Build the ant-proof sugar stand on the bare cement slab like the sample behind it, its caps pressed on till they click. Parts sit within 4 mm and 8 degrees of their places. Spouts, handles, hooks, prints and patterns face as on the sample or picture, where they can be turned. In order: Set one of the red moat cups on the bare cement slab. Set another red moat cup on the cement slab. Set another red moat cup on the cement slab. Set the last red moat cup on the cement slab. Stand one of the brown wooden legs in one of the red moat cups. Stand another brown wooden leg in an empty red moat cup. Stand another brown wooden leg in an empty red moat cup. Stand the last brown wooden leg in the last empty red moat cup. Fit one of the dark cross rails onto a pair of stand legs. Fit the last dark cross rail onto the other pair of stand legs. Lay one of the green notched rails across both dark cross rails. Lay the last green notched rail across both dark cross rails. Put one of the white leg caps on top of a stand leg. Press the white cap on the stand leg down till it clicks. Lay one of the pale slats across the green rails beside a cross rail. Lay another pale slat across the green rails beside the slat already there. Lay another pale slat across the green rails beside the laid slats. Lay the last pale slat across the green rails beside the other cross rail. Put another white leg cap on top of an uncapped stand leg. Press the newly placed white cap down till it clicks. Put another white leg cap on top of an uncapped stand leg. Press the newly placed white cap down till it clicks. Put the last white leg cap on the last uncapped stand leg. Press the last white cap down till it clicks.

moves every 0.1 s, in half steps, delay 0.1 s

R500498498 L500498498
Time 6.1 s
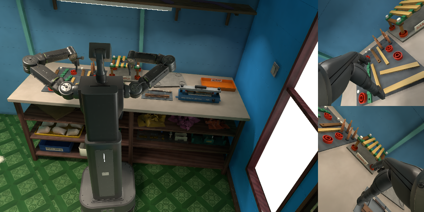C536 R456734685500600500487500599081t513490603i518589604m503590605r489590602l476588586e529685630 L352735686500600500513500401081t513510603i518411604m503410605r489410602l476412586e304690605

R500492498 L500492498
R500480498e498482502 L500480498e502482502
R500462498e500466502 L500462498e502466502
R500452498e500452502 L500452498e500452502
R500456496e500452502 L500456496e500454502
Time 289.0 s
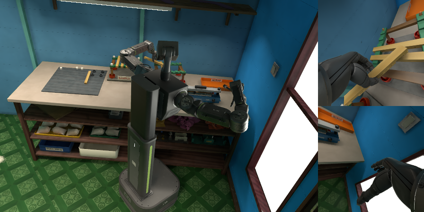C536 R645725580500600500579500561081t513490603i518589604m503590605r489590602l476588586e614692491 L511745763500600499434499425019t512479605i517447605m503447605r489449602l476450592e451705688

L577500488502550500500
L577500488502548500500
L579500488500548500500
L581500489500548498500
L585500489500548498500e580514529
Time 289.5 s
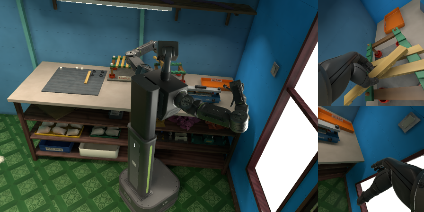C536 R645725580500600500579500561081t513490603i518589604m503590605r489590602l476588586e614692491 L526745762500600500413500450019t512479605i517447605m503447605r489449602l476450592e460708693

L587502487502548498500e586508529
L589506487502548500500
L579516486502542500500
L567526488500534500500
L545532493500522500500
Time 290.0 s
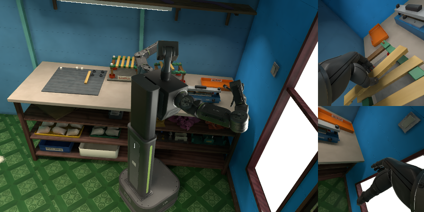C536 R645725580500600500579500561081t513490603i518589604m503590605r489590602l476588586e614692491 L545747760500600500401500483019t512479605i517447605m503447605r489449602l476450592e478711699

L524530495500512500500
L508520496
hold
Lt501491498
hold
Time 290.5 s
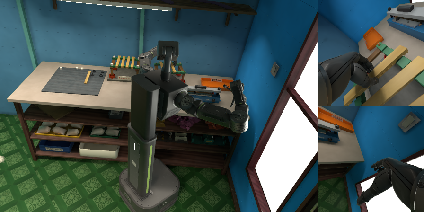C536 R645725580500600500579500561081t513490603i518589604m503590605r489590602l476588586e614692491 L550752759500600500400500494019t512479605i517447605m503447605r489449602l476450592e485713699

hold
L500498500496502494500
L500500502493504488500
L500502502493504490500
L498504500
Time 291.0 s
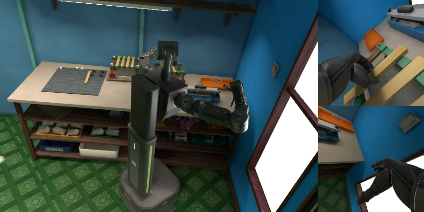C536 R645725580500600500579500561081t513490603i518589604m503590605r489590602l476588586e614692491 L551753759504600497400504495019t512479605i517447605m503447605r489449602l476450592e487714699

L498506498
L498510496
L498512496
L498512498
hold
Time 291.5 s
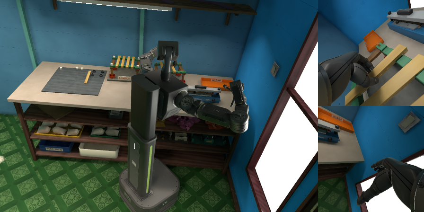C536 R645725580500600500579500561081t513490603i518589604m503590605r489590602l476588586e614692491 L551755759505600496400505496019t513479605i517447605m503447605r489449602l476450592e487715699

L500502498
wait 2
L498500498t500495499i500503499m500501500r500501500
Lt501500500i500500501m500501500r500501500
Lt500501500i500499500m500499500r500499500l500499500
L498498498t500502500i500498500m500498500r500498500l500498500
L498492498t500502500i500498499m500497500r500497500l500497500
L500486498t500503500i500497500m500496500r500497500l500496500
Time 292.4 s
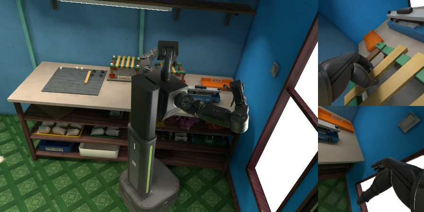C536 R645725580500600500579500561081t513490603i518589604m503590605r489590602l476588586e614692491 L551756759505600496400505496022t513481605i517446606m503447606r489449603l477450592e487715699

L500474498t500504500i500493500m500492500r500491500l500492500
L500466496t500502500i500494500m500494500r501491500l500491500
L498458496l500491500
L498454498t500499500
L498466498
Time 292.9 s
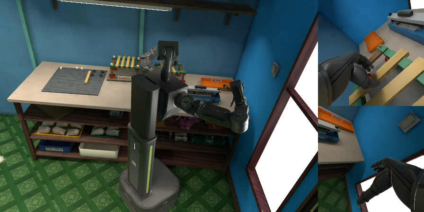C536 R645725580500600500579500561081t513490603i518589604m503590605r489590602l476588586e614692491 L551750759505600496400505496033t513484605i518438605m503439606r489438603l477438592e487713700

hold
hold
hold
hold
B499501500
B494505500
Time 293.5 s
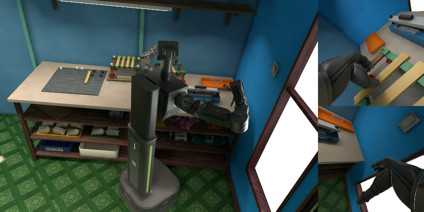C536 R645725580500600500579500561081t513490603i518589604m503590605r489590602l476588586e614692491 L551747759505600496400505496032t513483605i518438605m503439606r490438603l477437592e487712700

B488510500
L492496498500500498500 B481515500
B475520500
B469526500
L496500500 B464530499
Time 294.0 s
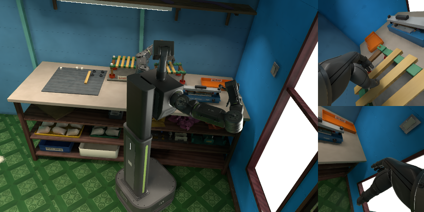C536 R633725580500600500579500561081t513490603i518589604m503590605r489590602l476588586e600693491 L539746759506600496400505496032t513483605i518438605m503439606r490438603l477437592e472712700

B460533499
B456536500
B452540500
B449542500
B447543499
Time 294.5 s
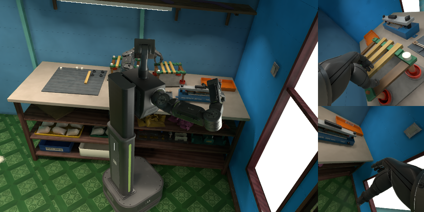C536 R606725581500600500579500561081t513490603i518589604m503590605r489590602l476588586e575692492 L513746760506600496400505496032t513483605i518438605m503439606r490438603l477437592e448712701

B446544500
B445545500
B446545500
B447544499
B448543499
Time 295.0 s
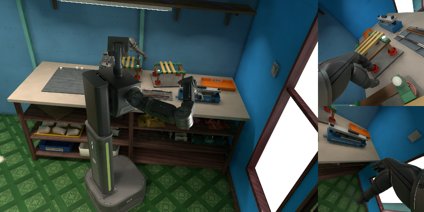C536 R564725582500600500579500561081t513490603i518589604m503590605r489590602l476588586e530692494 L471746762506600496400506496032t513483605i518438605m503439606r490438603l477437592e404712702

B451541499
B454538500
B458534500
B462531500
B468527500
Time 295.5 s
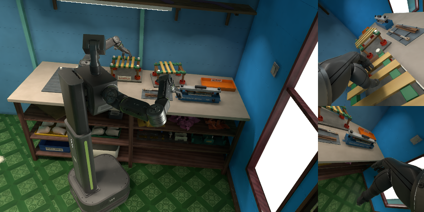C536 R534725583500600500580500561081t513490603i518589604m503590605r489590602l476588586e503692495 L441747763506600496400506496032t513483605i518438605m503439606r490438603l477437592e378712703

B473522500
B479517500
B485512500
B492507500
hold
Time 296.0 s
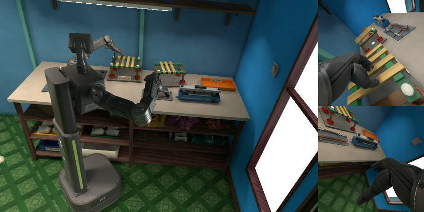C536 R516725584500600500580500561081t513490603i518589604m503590605r489590602l476588586e485692495 L423747763506600496400506496032t513483605i518438605m503439606r490438603l477437592e359712704

hold
hold
hold
hold
hold
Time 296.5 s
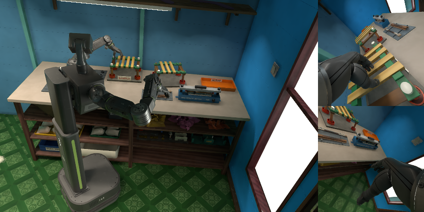C536 R516725584500600500580500561081t513490603i518589604m503590605r489590602l476588586e485692495 L423747763506600496400505496032t513483605i518438605m503439606r490438603l477437592e359712704

hold
hold
hold
hold
hold
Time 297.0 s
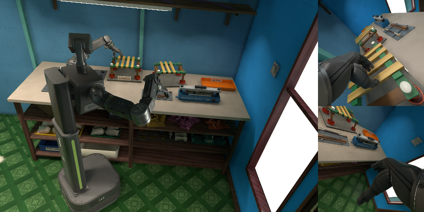C536 R516725584500600500580500561081t513490603i518589604m503590605r489590602l476588586e485692495 L423747763506600496400506496032t513483605i518438605m503439606r490438603l477437592e359712704

L476498491t500503500i500497500m500496500r500497500l500496500
L451498483t500506500i500494500m500494500r500494499l500494500
L421498476502502502500
L402498469
L386498464502504502500r500499500
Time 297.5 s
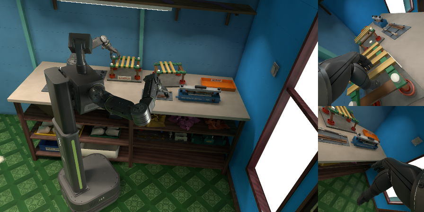C536 R516725584500600500580500561081t513490603i518589604m503590605r489590602l476588586e485692495 L412747760505600497400505497043t513488605i518433605m503433606r490432602l476431592e346712702

L376502461502504502500
L374522459502504504500
L376544461
L382566464500502504500
L388578466502502504500
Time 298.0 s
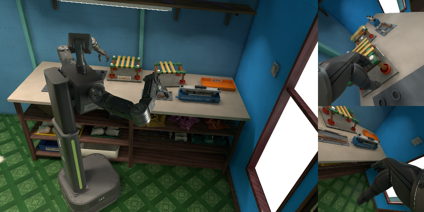C536 R516725584500600500580500561081t513490603i518589604m503590605r489590602l476588586e485692495 L386753753503600498400503499044t513489605i518432605m503433606r490432602l477431592e323706693

L390584466
L392586466502502502500
L394586466502502502500
L398584469502502504500
L413576473
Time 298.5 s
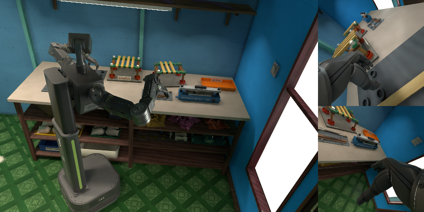C536 R516725584500600500580500561081t513490603i518589604m503590605r489590602l476588586e485692495 L366770747502600500400502500044t513489605i518432605m503433606r490432602l477431592e315700687

L433564478
L457550486500502502500
L476538491
L490522495
L496510498
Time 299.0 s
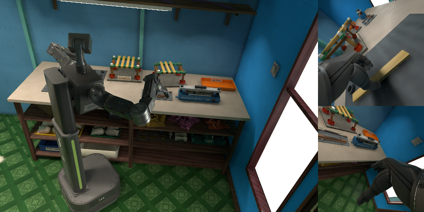C536 R516725584500600500580500561081t513490603i518589604m503590605r489590602l476588586e485692495 L355782743500600500400500501044t513489605i518432605m503433606r490432602l477431592e313700686

hold
hold
hold
L500512496t500494500i500505500m500506500r500505500l500504500
L502524496
L502528498i500505500m500506500r500505500
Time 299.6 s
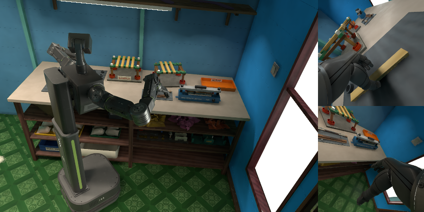C536 R516725584500600500580500561081t513490603i518589604m503590605r489590602l476588586e485692495 L354784743500600500400500502040t513487605i518434605m503435606r490434602l477433592e314700687

L500524498t500495500i500505500m500506500r500505500l500504500
Lt500495500i500505500m500506500r500505500l500504500
L500506498t500495500i500505500m500506500r500505500l500504500
Lt500495500i500505500m500506500r500505500l500505500
Lt500494500i500505500m500506500r500505500l500505500
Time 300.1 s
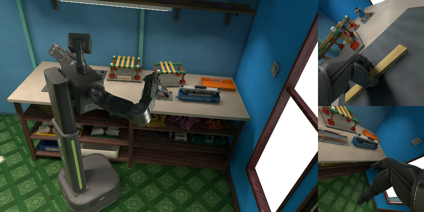C536 R516725584500600500580500561081t513490603i518589604m503590605r489590602l476588586e485692495 L355788743500600500400500502024t513479605i517442605m503444606r490442602l477438592e315703688

Lt500497500i500505500m500506500r500505500l500505500
Lt500500499i500505500m500501499r500505500l500506500
Lt500495499i500501500m500503499r500507500l500508500
Lt501488497i500502499m501503498
Lt501485497i500503499r500501500
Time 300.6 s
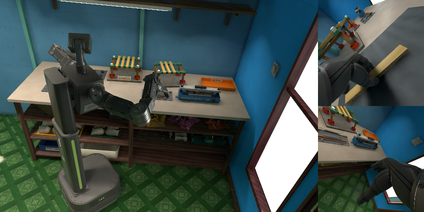C536 R516725584500600500580500561081t513490603i518589604m503590605r489590602l476588586e485692495 L355788743500600500400500502020t513479605i518446606m503447606r489449603l476449592e315703688

L498496498m500503499r500502499
L498480498t500488497i500504499m500504499r500503499
L498458498t499489497i500505498r500503499
L500434498
L500412498e473472475
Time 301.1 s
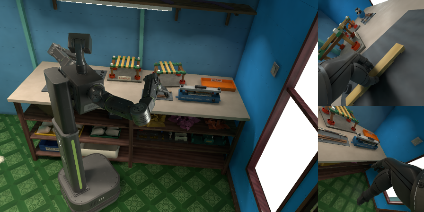C536 R516725584500600500580500561081t513490603i518589604m503590605r489590602l476588586e485692495 L354782743500600500400500501019t514477605i518445605m503447606r489449603l476450592e313700686

L500390496e472466470
L500372498
L498368498
L498370498
L500384496
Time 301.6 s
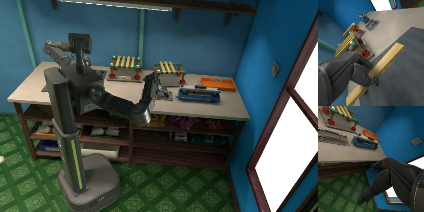C536 R516725584500600500580500561081t513490603i518589604m503590605r489590602l476588586e485692495 L355757743500600500400500502019t514477605i518445605m503447606r489449602l476450592e308692680

L500402498
L498436498t497489497r501503499
hold
hold
hold
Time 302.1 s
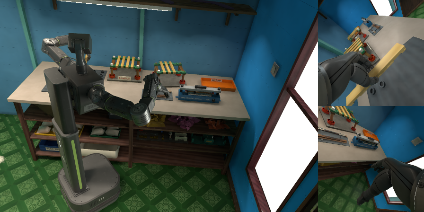C536 R516725584500600500580500561081t513490603i518589604m503590605r489590602l476588586e485692495 L355744743500600500400500501019t513478605i518446605m503447606r490449602l476450592e307689678

hold
hold
B504497499
B510493497
B518488496
B525484494
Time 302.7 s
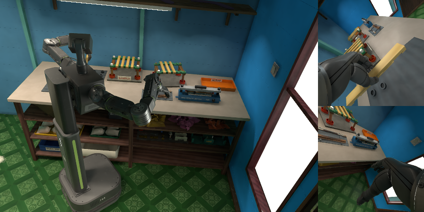C536 R518725583500600500580500560081t513490603i518589604m503590605r489590602l476588586e487692495 L358745744500600500400500502019t513478605i518446605m503447606r490449602l476450592e309689678

L508498498 B531479492
B537474491
B543470490
B547468488
B551465487
